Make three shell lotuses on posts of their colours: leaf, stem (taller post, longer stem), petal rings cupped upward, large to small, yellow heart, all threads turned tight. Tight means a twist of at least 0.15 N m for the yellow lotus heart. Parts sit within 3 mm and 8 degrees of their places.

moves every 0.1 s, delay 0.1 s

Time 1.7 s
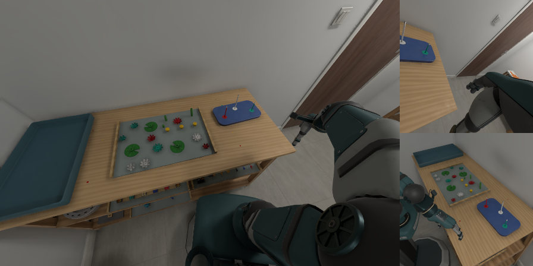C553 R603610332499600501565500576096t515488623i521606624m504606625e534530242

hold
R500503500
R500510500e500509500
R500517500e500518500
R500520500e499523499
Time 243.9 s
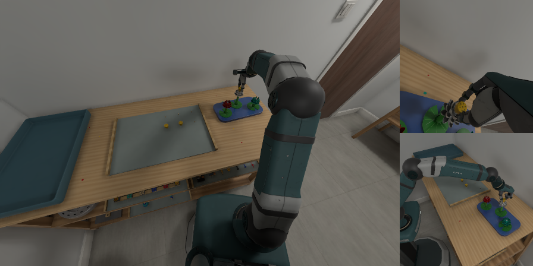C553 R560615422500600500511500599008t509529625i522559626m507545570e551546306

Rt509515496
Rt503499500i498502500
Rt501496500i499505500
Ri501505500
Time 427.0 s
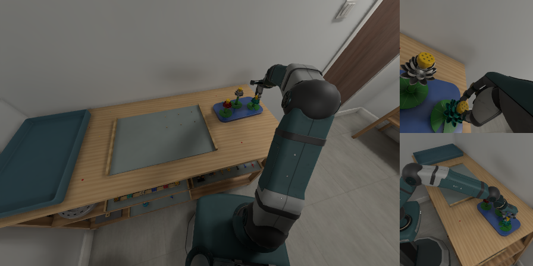C553 R587627417500600500527500596004t503535623i520562625m506545570e559548306

Rt512496501i497503500
Rt512493501i498506500
Rt510494501
Rt497498500i504503500
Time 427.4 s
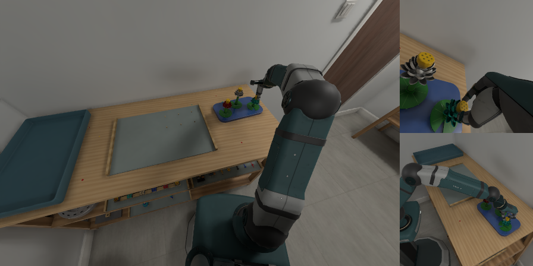C553 R587627416500600500527500596013t515528624i515567625m506545570e560547306

Rt489502500i511499500
Rt485506500i514494500
Rt489508500i511492500
Rt497509499i503491499
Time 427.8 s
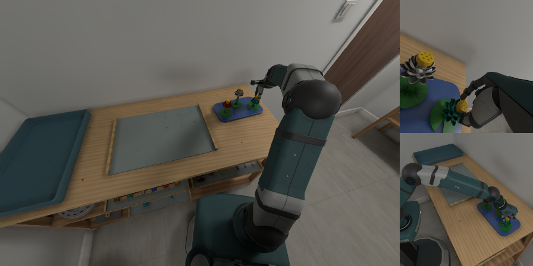C553 R588627416500600500527500596012t505529625i526566625m506545570e560548306

Rt506512499i496489498
Rt511514498i493487496
Rt512508499i494490497
hold
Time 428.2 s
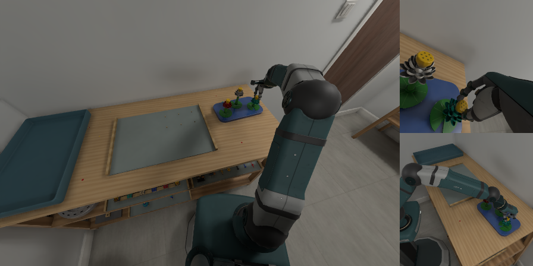C553 R588627416500600500528500596000t502537624i528558625m506545570e560548306

Rt511507498i494490496
Rt512508498i494490496
Rt513509497i493490495
Rt515510497
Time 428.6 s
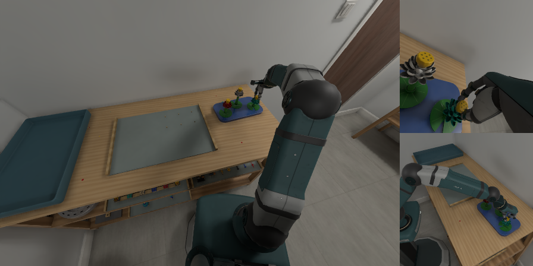C553 R587627416500600500527500596002t503536624i525559625m506545570e560548306

Ri495489496
Rt516512496i496488496
hold
Rt510511497i499488496
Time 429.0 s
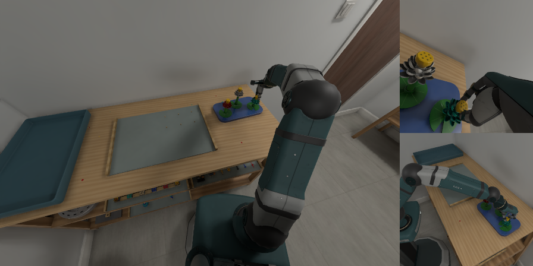C553 R587627416500600500527500596005t506533624i518563626m506545570e559548306

Rt509504499i499495498
Rt509496501i498504500
Rt509494501i498506500
hold
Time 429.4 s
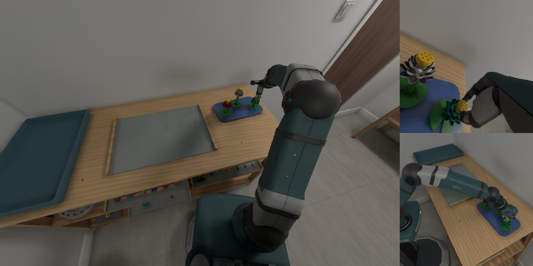C553 R587627416500600500527500596009t510530624i516564625m506545570e560548306

Rt501497500
Ri500501500
Ri501500500
Rt500501500i500499500m500500501
Rt500499500m500500502
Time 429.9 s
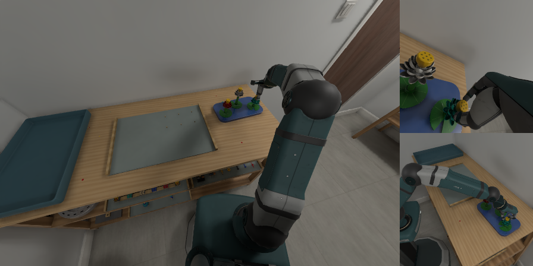C553 R588627416500600500528500596015t515526624i515568625m506545570e560548306

hold
Rt500495500i500504500m500500502
Rt500484500i500516500m500500502
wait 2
Rm500499502
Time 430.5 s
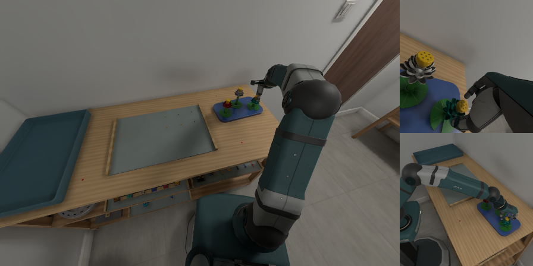C553 R588627416500600500528500596034t515514625i515581626m506545573e560548306

hold
Rm500499501
hold
R500499500
R500494500
R500488500
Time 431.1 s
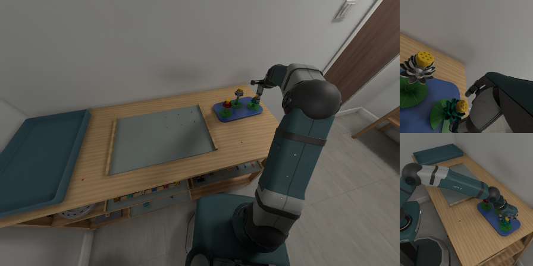C553 R588627416500600500528500596039t515509624i515584625m506543574e560547306

R500479500
R500471499
R499463497
R498457492
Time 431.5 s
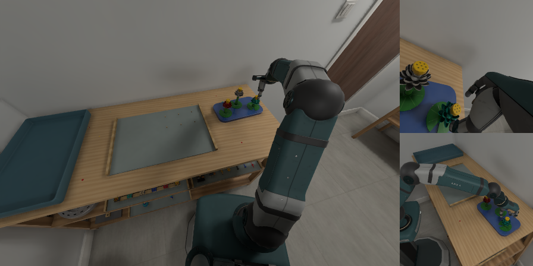C553 R588619416500600500528500596039t515509624i515584625m506543574e559546304

R495458481
R492464470
R490475460
R488485454
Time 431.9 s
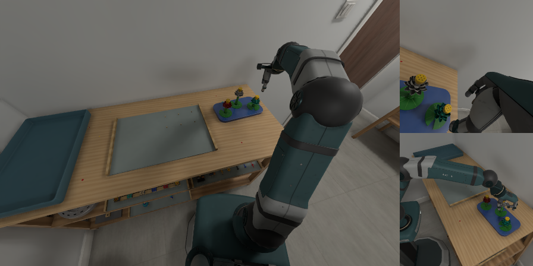C553 R585601407500600501528499596039t515509624i515584625m506543574e555537291

R488492452499501501500
R488494453
R489495458
R491496465
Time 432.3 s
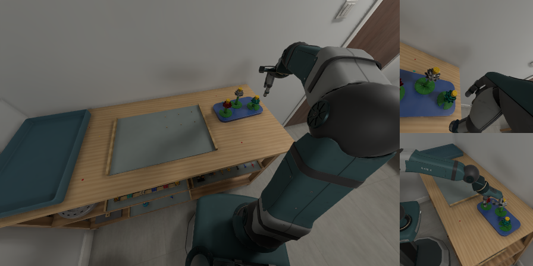C553 R580597388500600501529499596039t515509624i515584625m506543574e550531273

R494497475
R496498482
R497499490
R499500496500500500500
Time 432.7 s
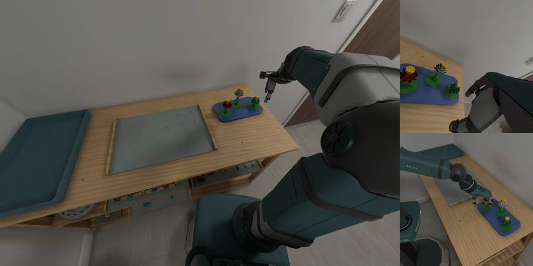C553 R577596378500600500529500596039t515509624i515584625m506543574e548529265

hold
hold
hold
hold
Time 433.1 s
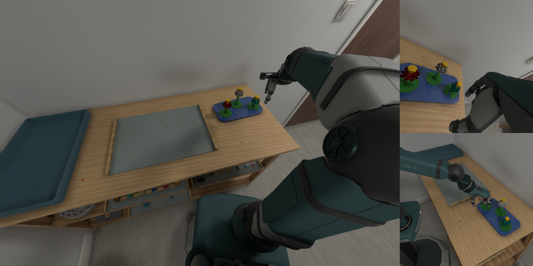C553 R577596377500600500529500596039t515509624i515584625m506543574e548529265

hold
hold
hold
hold
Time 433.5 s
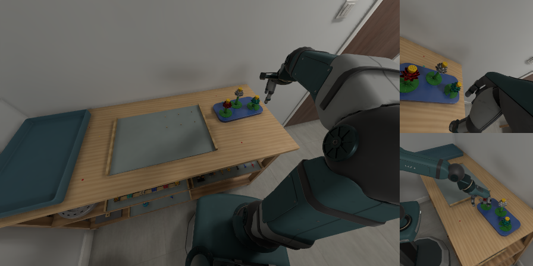C553 R577596378500600500529500596039t515509624i515584625m506543574e548529265

hold
hold
hold
hold
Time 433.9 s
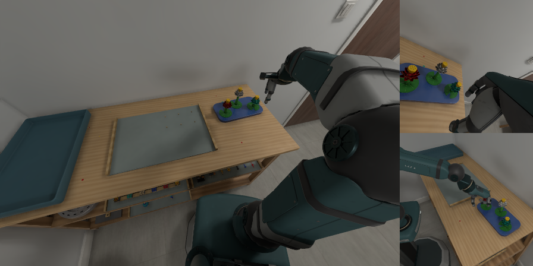C553 R577596378500600500529500596039t515509624i515584625m506543574e548529265

done
